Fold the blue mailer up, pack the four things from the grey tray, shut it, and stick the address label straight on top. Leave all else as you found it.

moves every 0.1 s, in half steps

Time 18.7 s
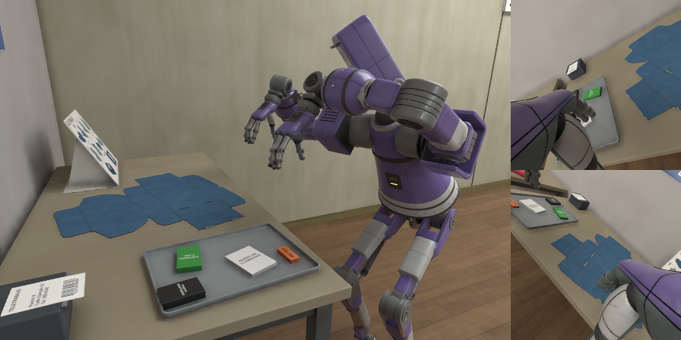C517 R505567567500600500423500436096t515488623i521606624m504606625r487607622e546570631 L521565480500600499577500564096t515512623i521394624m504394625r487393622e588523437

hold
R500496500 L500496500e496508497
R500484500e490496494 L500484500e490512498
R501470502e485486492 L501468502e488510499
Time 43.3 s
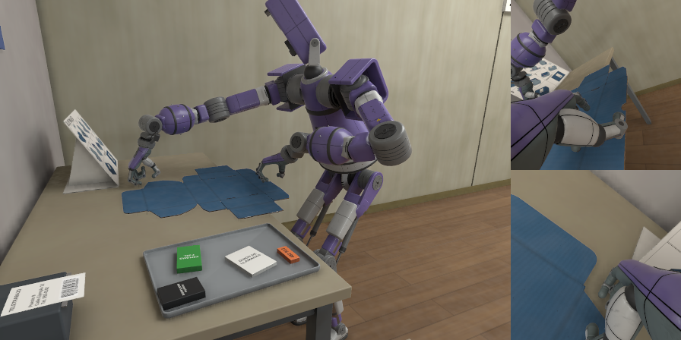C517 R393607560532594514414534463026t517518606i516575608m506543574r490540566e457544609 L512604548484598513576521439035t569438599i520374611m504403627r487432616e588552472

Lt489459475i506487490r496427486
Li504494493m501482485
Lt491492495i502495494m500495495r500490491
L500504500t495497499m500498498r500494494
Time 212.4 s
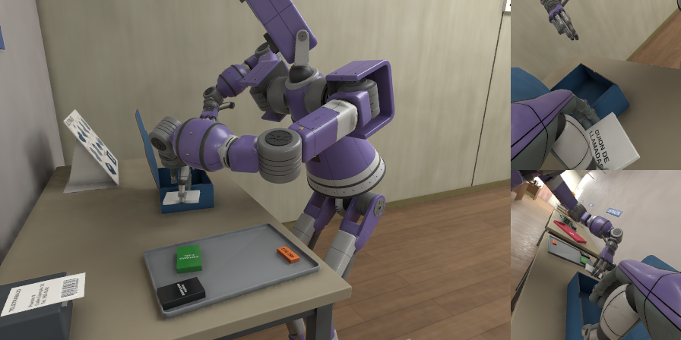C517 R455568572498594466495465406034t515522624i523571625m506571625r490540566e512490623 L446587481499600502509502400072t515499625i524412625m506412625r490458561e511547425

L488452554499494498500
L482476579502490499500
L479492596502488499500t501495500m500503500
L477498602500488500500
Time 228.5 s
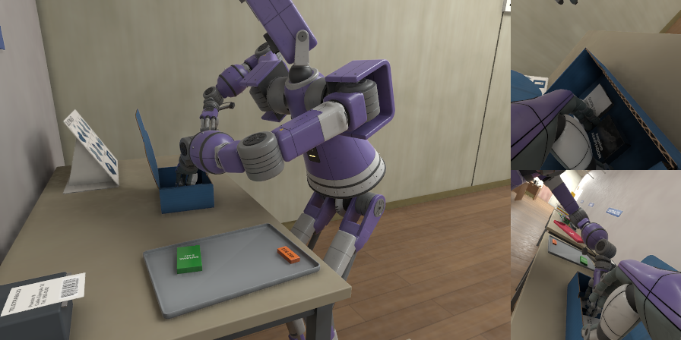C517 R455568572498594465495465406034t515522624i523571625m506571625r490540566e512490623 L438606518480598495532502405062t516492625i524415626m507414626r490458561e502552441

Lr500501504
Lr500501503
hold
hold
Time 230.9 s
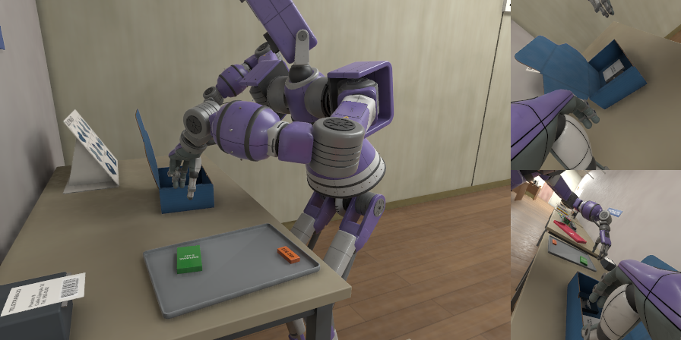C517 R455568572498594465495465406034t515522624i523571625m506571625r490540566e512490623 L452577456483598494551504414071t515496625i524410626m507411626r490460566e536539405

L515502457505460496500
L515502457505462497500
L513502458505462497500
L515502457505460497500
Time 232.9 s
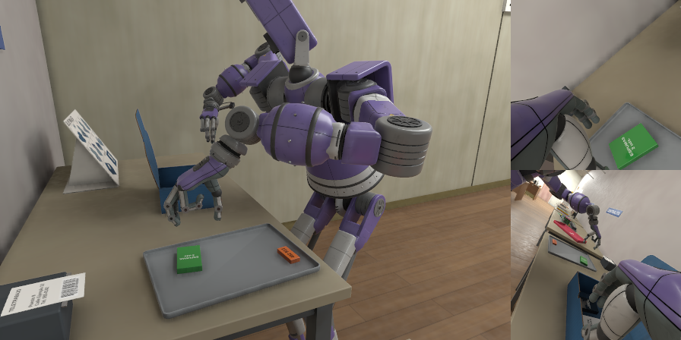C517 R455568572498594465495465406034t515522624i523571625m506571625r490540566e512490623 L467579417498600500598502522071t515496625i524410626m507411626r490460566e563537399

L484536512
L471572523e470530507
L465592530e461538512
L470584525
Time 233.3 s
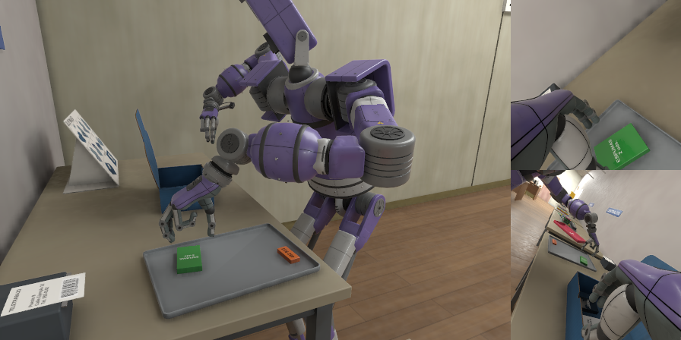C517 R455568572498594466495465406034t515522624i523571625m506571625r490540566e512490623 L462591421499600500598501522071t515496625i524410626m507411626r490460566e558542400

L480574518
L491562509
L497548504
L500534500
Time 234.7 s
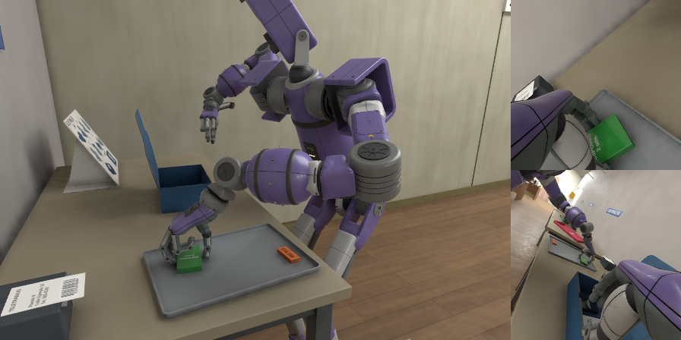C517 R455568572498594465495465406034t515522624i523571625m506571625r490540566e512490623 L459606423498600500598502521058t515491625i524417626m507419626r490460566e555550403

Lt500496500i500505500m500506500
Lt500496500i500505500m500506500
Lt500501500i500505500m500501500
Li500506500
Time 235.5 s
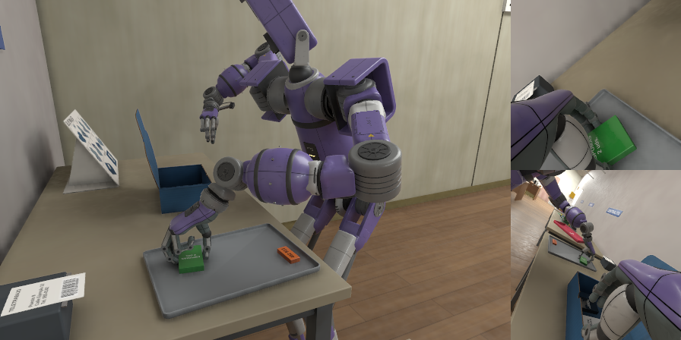C517 R455568572498594466495465406034t515522624i523571625m506571625r490540566e512490623 L459606423498600500598502521051t515489625i524423626m507424626r490460564e555550403

Lt500495499r500499498
Lr500499498
hold
L500490500
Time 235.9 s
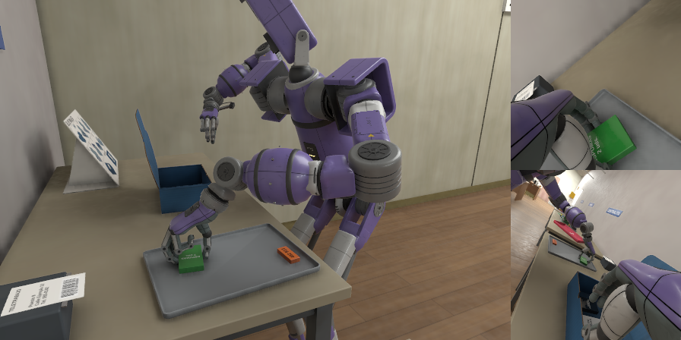C517 R455568572498594466495465406034t515522624i523571625m506571625r490540566e512490623 L459606423498600500598502521051t515489624i524423625m507424625r490459561e555550403

L500474500
L500454500
L500438500
L497430508500502500500e491464491
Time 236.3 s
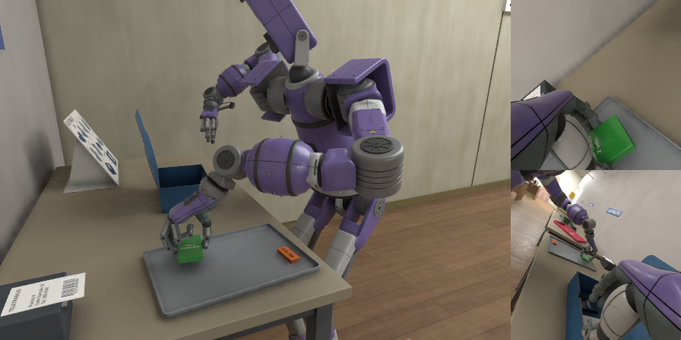C517 R455568572498594466495465406034t515522624i523571625m506571625r490540566e512490623 L459600423498600500598502522051t515489624i524423625m507424625r490459561e555547402

L493430523500506500500
L492444530500514500500
L492464530500526500500
L493482523502534499500
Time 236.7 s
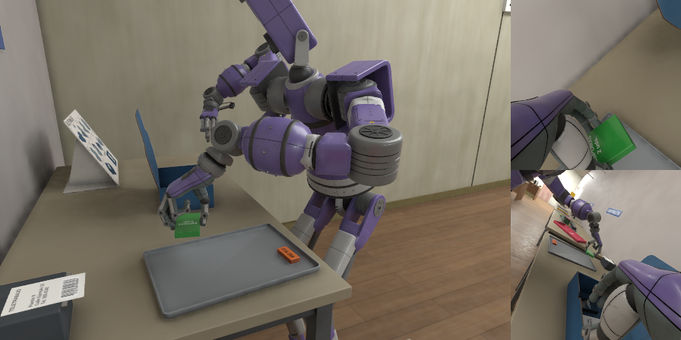C517 R455568572498594465495465406034t515522624i523571625m506571625r490540566e512490623 L458587428498600500599502515051t515489624i524423625m507424625r490459561e552541401

L493488523502538499500
L492488526500540500500
L491488528500540500500
L492490530500538500500
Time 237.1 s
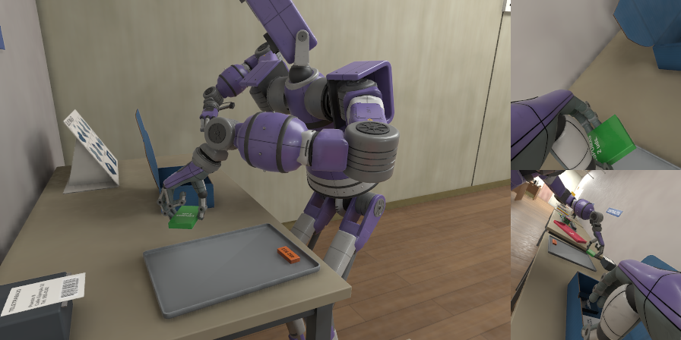C517 R455568572498594466495465406034t515522624i523571625m506571625r490540566e512490623 L456584434499600500599501484051t515489624i524423625m507424625r490459561e550540401

L492490535500538500500
L492490535500538500500e478492504
L490490536500540500500e474492506
L490492536500538500500e472496507
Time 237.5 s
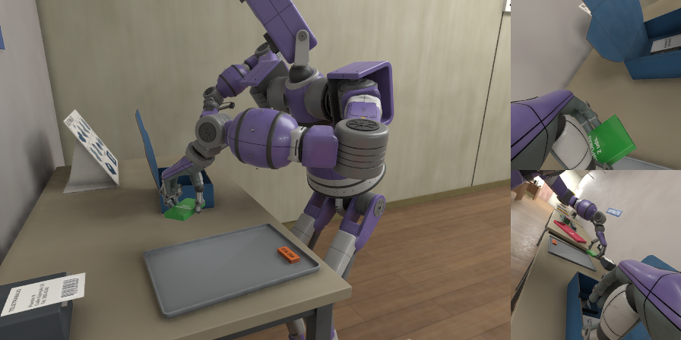C517 R455568572498594466495465406034t515522624i523571625m506571625r490540566e512490623 L455582441499600500590501457051t515489624i524423625m507424625r490459561e546539402

L491492537502540499500t501495500r500500499
L492492535502538499500
L490490536501538502500
L490492536501538502500
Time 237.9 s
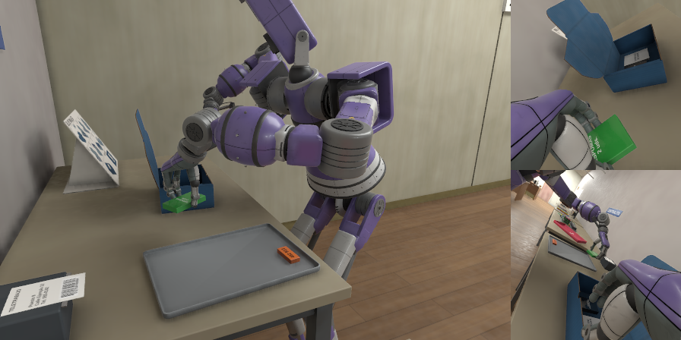C517 R455568572498594466495465406034t515522624i523571625m506571625r490540566e512490623 L453580448499600501575502434051t516489624i524423625m507424625r490459560e539539404

L490492536500538500500
L490492536500538500500
L491492537500540500500
L491492537500540500500
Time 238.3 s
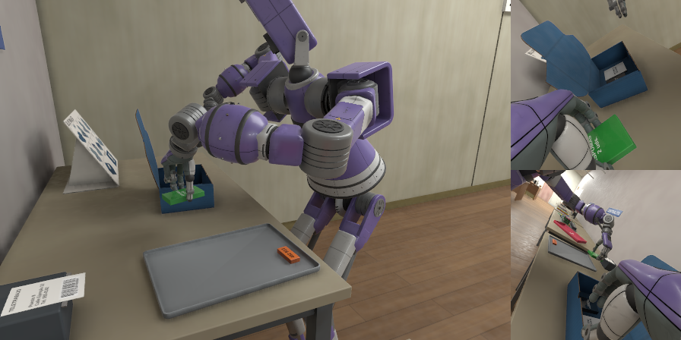C517 R455568572498594466495466406034t515522624i523571625m506571625r490540566e512490623 L451579455499600502557502418051t516489624i524423625m507424625r490459560e531540408

L491492537500540500500e455494526
L487494548500532500500e454494529
L483492568500520500500e451492532
L480494589500510500500e448496536
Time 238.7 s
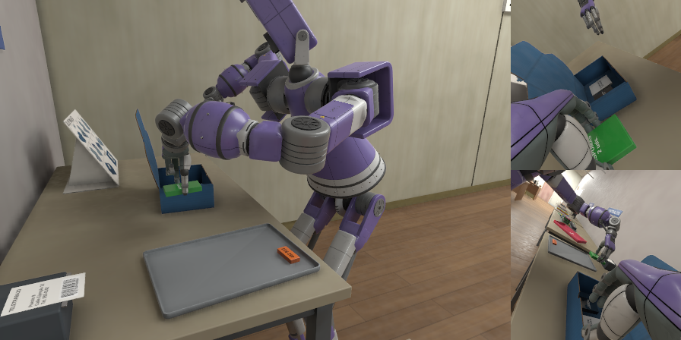C517 R455568572498594466495466406034t515522624i523571625m506571625r490540566e512490623 L449577466500600502534502406051t516489624i524423625m507424625r490459560e521539414

L476494604500504500500e446492541
L475498611
L475496610
L475500607
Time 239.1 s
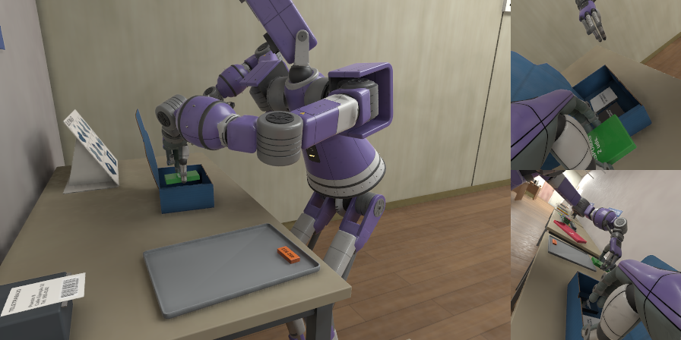C517 R455568572498594466495466406034t515522624i523571625m506571625r490540566e512490623 L444576488500600502532501405051t516489624i524423625m507424625r490459560e510538423

L474498612
L475498610e449486569
L476498609e449466571
L476496609e453450573
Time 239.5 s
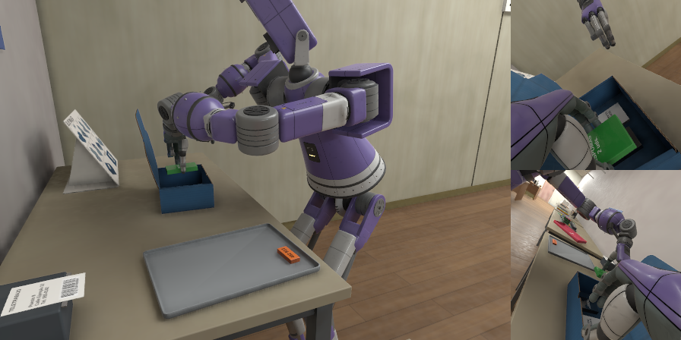C517 R455568572498594466495466406034t515522624i523571625m506571625r490540566e512490623 L438576511500600502532501405051t516489624i524423625m507424625r490459560e499535438

L475498610e457460582
L475498610e463482591
L475500610e468494600
L480498585
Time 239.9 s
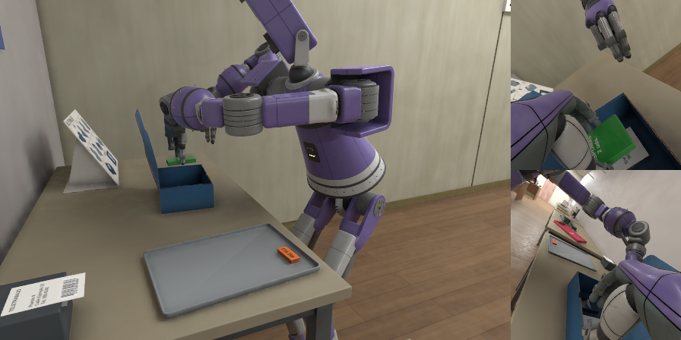C517 R455568572498594466495466406034t515522624i523571625m506571625r490540566e512490623 L433576533501600502532501405051t516489624i524423625m507424625r490459560e490529457

L490498545
hold
hold
hold
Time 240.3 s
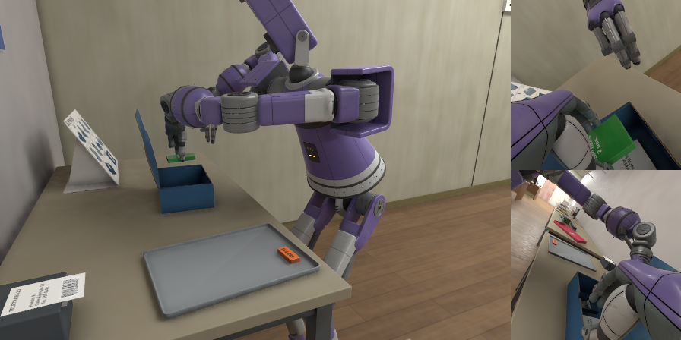C517 R455568572498594466495466406034t515522624i523571625m506571625r490540566e512490623 L432576539500600502532502405051t516489624i524423625m507424625r490459560e489529462

hold
L500538500
L500574500
L500592500
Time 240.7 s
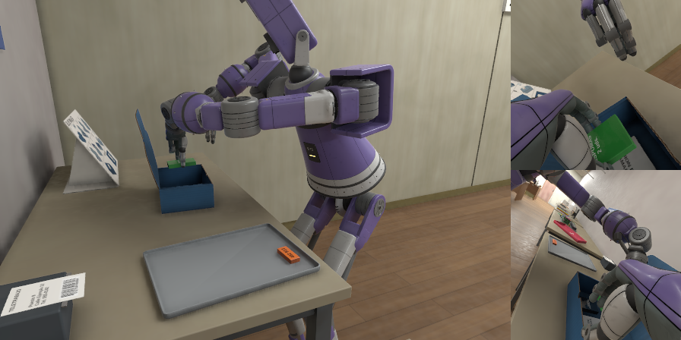C517 R455568572498594466495465406034t515522624i523571625m506571625r490540566e512490623 L432583539500600502532502405051t516489624i524423625m507424625r490459560e490534463

L500588500t499495500m500504499
L500578500
L502568499
L500548500
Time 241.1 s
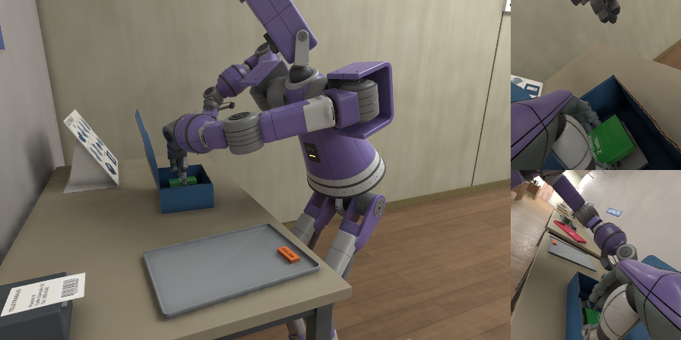C517 R455568572498594466495465406034t515522624i523571625m506571625r490540566e512490623 L432599539500600502532502405051t515490624i524423625m507424625r490459560e491544465

L500536500
L500518500
hold
hold
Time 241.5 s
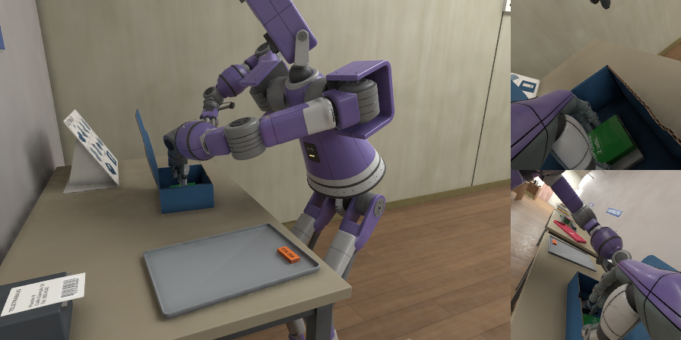C517 R455568572498594466495465406034t515522624i523571625m506571625r490540566e512490623 L432604539500600502532502405051t515490624i524423625m507424625r490459560e492546466

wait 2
Lt500496500i499501500m500503499
Lt500499500i500501500m500501500
Lt500501500i500499500m500499500
Lt500501500i500498500m500498500
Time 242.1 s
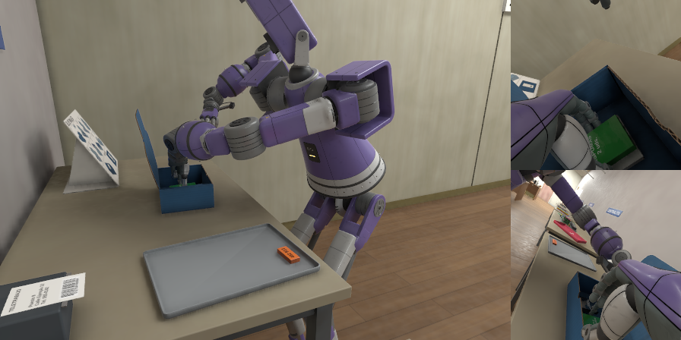C517 R455568572498594466495465406034t515522624i523571625m506571625r490540566e512490623 L432604539500600502532502405053t515491624i524423625m507423625r490459560e492546466

Lt500502500i500497500m500498500
Lt500503500i500497500m500497500
Lt500505500i500493500m500493500r500500501
Lt500503500i500493500m500491500r500501503
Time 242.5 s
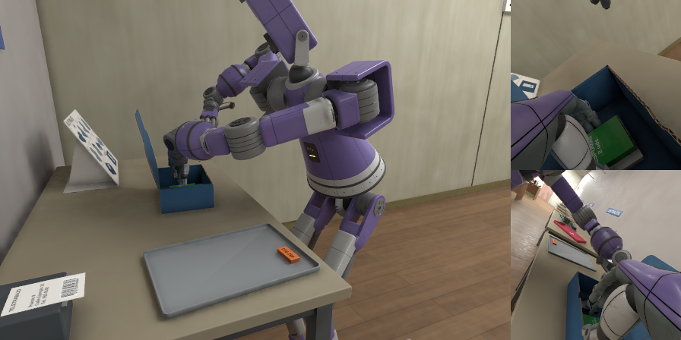C517 R455568572498594465495465406034t515522624i523571625m506571625r490540566e512490623 L432604539500600502532502405060t515494624i524418625m507419625r490459560e492546466

Lt500501500m500494500r500501504
Lt500499500r500501504
Li500499500
Lt500499500
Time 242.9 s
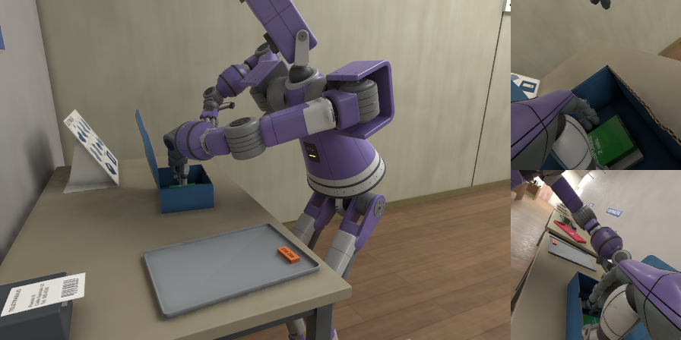C517 R455568572498594465495465406034t515522624i523571625m506571625r490540566e512490623 L432604539500600502532502405066t515494624i524413625m507413625r490460566e492546466

hold
Lr500500501
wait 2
L500468500t500505500i500495500m500495500
L500436500
L499414498i500496500
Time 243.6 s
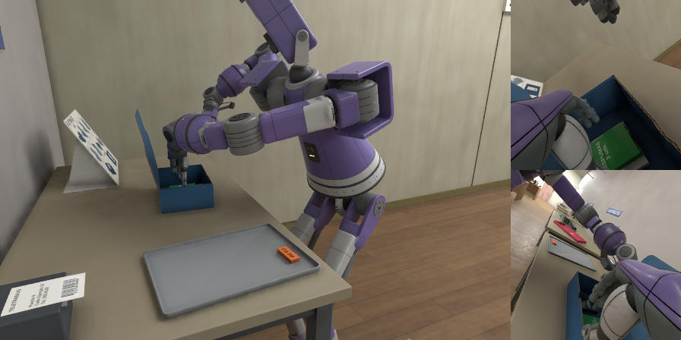C517 R455568572498594465495465406034t515522624i523571625m506571625r490540566e512490623 L432598539500600502532502405073t515498624i524409625m507409625r490460566e491543464

L501412497
L509414487
L520426473
L530446452501500497500
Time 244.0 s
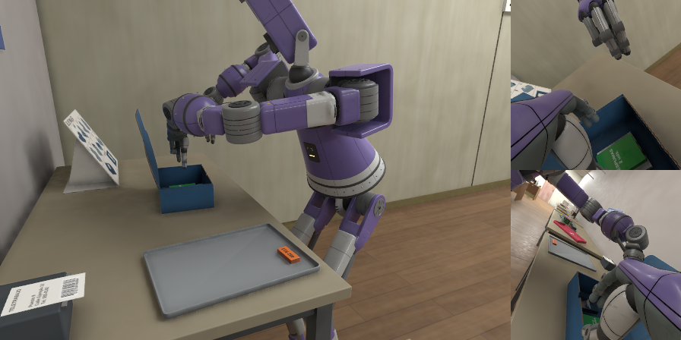C517 R455568572498594465495465406034t515522624i523571625m506571625r490540566e512490623 L434579535499600502532502405076t515499624i524408625m507408625r490460566e490535458

L542470438502498495500e521486423
L551490421502496495500e533494407
L558502413502496495500e544502402
L560508407502498495500e552510404
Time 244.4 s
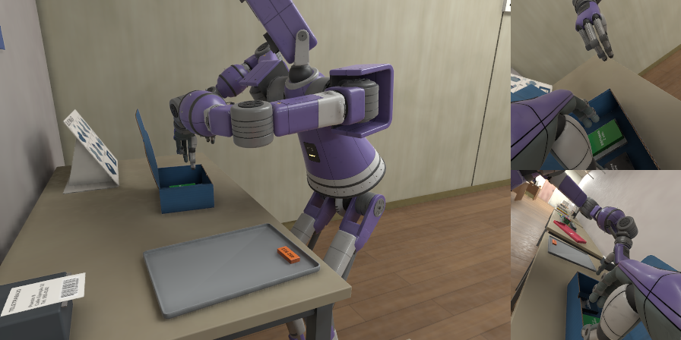C517 R455568572498594465495465406034t515522624i523571625m506571625r490540566e512490623 L445577519502600503535502406076t515499624i524408625m507408625r490460566e497533441

L562508406502498495500e558512408
L561508409502498495500e563510415
L563508408501498493500e569510421
L564508406501498493500e577510424
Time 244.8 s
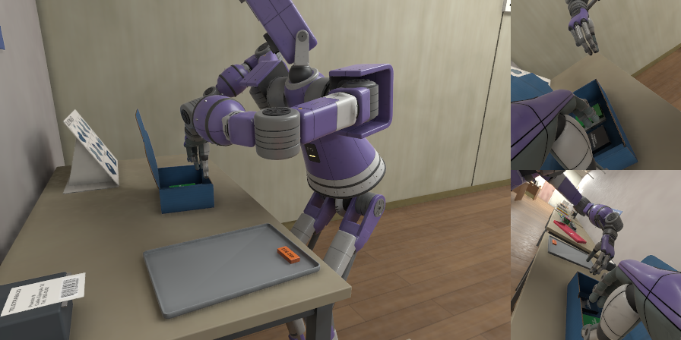C517 R455568572498594465495465406034t515522624i523571625m506571625r490540566e512490623 L458578500506600505536502407076t515499624i524408625m507408625r490460566e510535422

L562510406501498493500e582510430
L562508406502496495500e585508437
L561508409502496495500e587508445
L561508409502498495500e590504451
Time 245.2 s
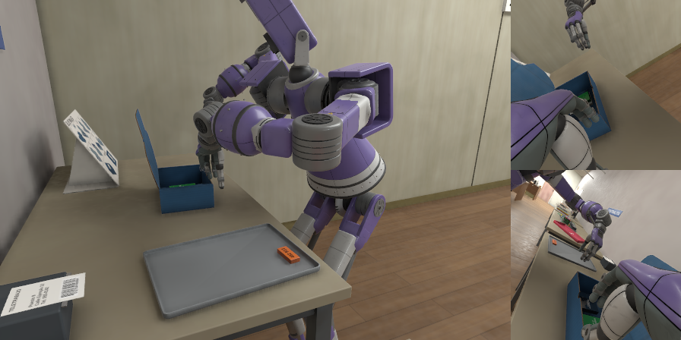C517 R455568572498594465495465406034t515522624i523571625m506571625r490540566e512490623 L471580481508599506539503408076t515499624i524408625m507408625r490460566e528537409

L560508407502498495500e591502459
L562508406501498493500e594500464
L563508408501498493500e593498471
L561508409502498495500e595498477
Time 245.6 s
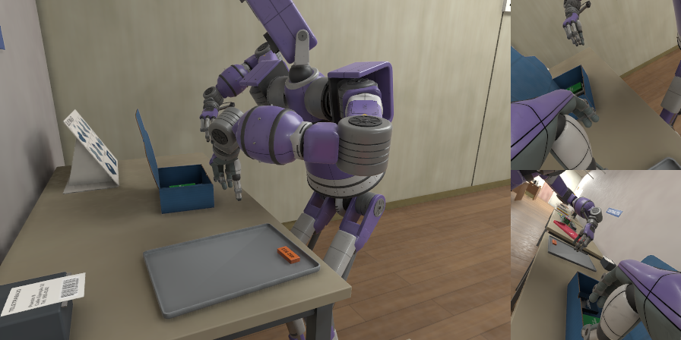C517 R455568572498594465495465406034t515522624i523571625m506571625r490540566e512490623 L484581462512599508540503409076t515499624i524408625m507408625r490460566e548537401

L561508409502496495500e592494483
L561506409501496493500
L560506407
L559506410500498496500
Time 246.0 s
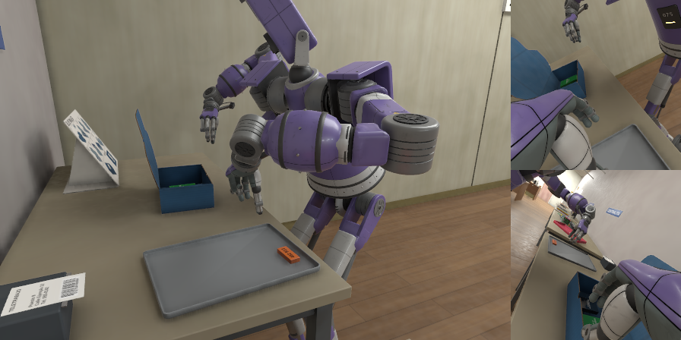C517 R455568572498594465495465406034t515522624i523571625m506571625r490540566e512490623 L497582443515598509542502409076t515499624i524408625m507408625r490460566e566536399

L560508407502498495500
L561508409502496495500
L559508414502496495500e554482506
L538504444500498496500e530486503
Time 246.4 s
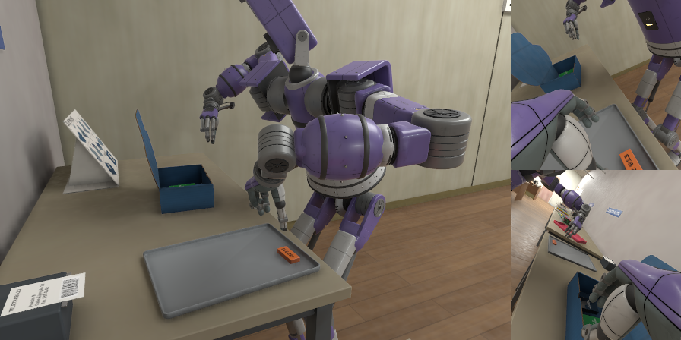C517 R455568572498594465495465406034t515522624i523571625m506571625r490540566e512490623 L509584425517598512545503411076t515499624i524408625m507408625r490460566e580534400

L514500478
hold
hold
hold
hold
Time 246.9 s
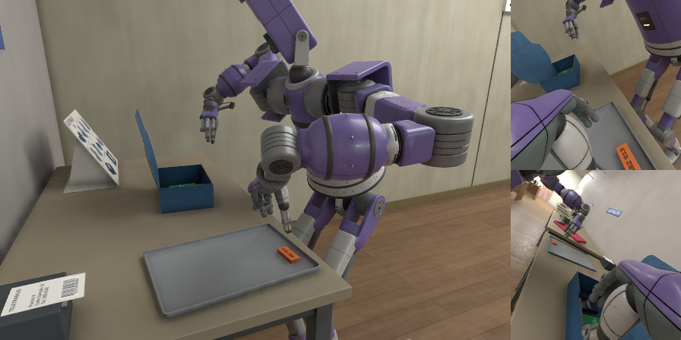C517 R455568572498594465495465406034t515522624i523571625m506571625r490540566e512490623 L510584424518598511545502411076t515499624i524408625m507408625r490460566e581533400

L518530509496498506500t500499500
L535560517493496512500
L543572517492496515500
L535566514493496514500
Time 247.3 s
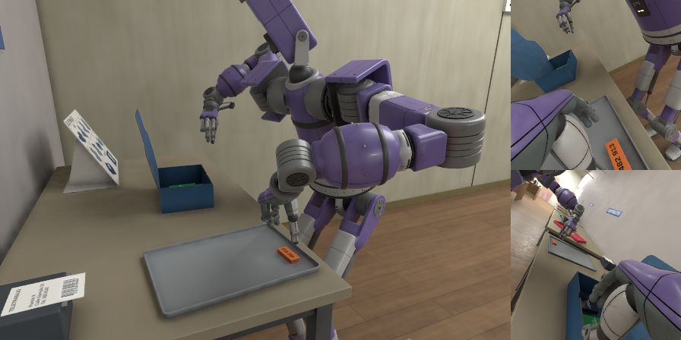C517 R455568572498594465495465406034t515522624i523571625m506571625r490540566e512490623 L515594426511599508546502411075t515498624i524408625m507408625r490460566e590534402

L521558508495498509500
L508550503
L503540501
L500528500
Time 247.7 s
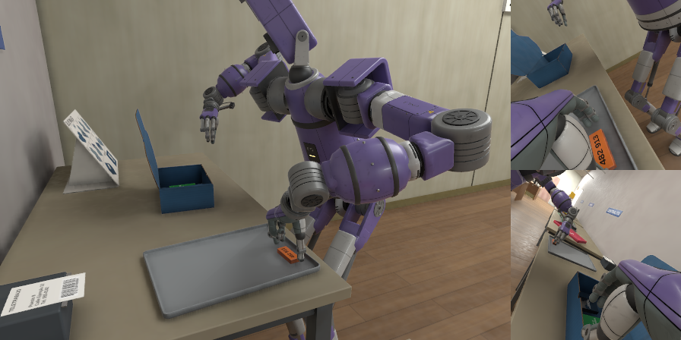C517 R455568572498594465495465406034t515522624i523571625m506571625r490540566e512490623 L518604428508600506547502412075t515498624i524408625m507408625r490460566e593536403

L499514498
hold
hold
hold
Lt500494500i500506500m500505500
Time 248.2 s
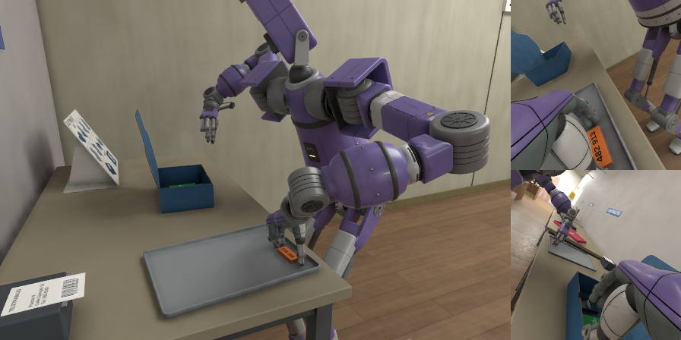C517 R455568572498594466495465406034t515522624i523571625m506571625r490540566e512490623 L518606427507600506547502412075t515498624i524408625m507408625r490460566e592537403

hold
Lt500495500i500506500m500505500
Lt500495500i500506500m500505500
Lt500495500i500506500m500505500
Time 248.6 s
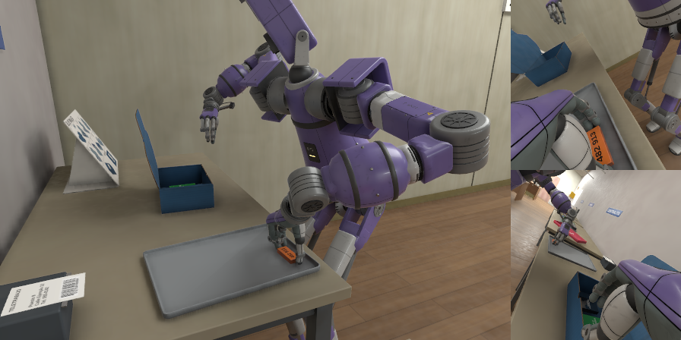C517 R455568572498594466495465406034t515522624i523571625m506571625r490540566e512490623 L518606427507600506547502412060t515491624i524417625m507416625r490460566e592537403

Lt500495500i500505500m500505500
Lt500501500i500501500m500505500
Lt500498500m500501500
Lt500493500i499503500m499502499r500499498
Lt501490500r500500497
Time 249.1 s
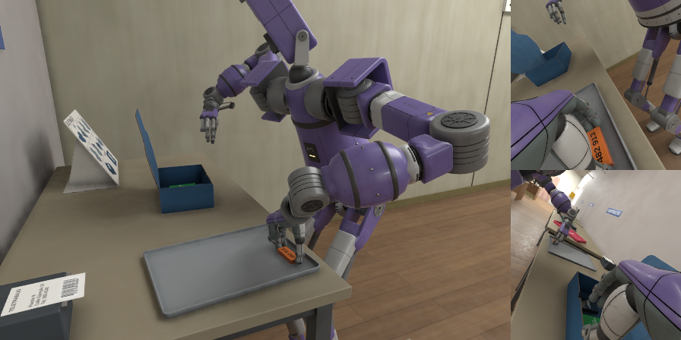C517 R455568572498594466495465406034t515522624i523571625m506571625r490540566e512490623 L518606427507600506547502412057t515490624i524418625m507418625r490460566e592537403

Li500504500m500503500r500500497
Lm500504500r500500497
Lt500493500i500505500r500500497
Lr500500497
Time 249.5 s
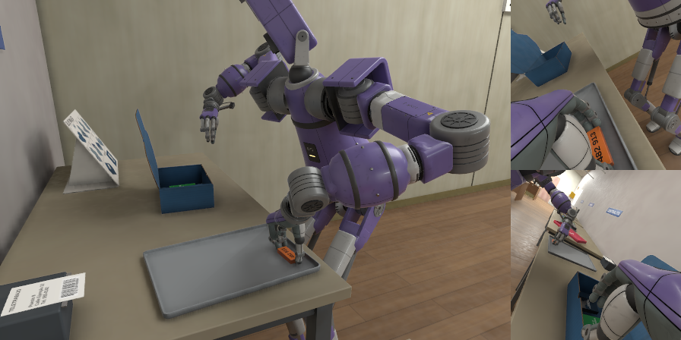C517 R455568572498594465495465406034t515522624i523571625m506571625r490540566e512490623 L518606427507600506547502412056t515490625i524418625m506418626r490460561e592537403

hold
L500494500m500503499r500499498
L500482500
L497462504
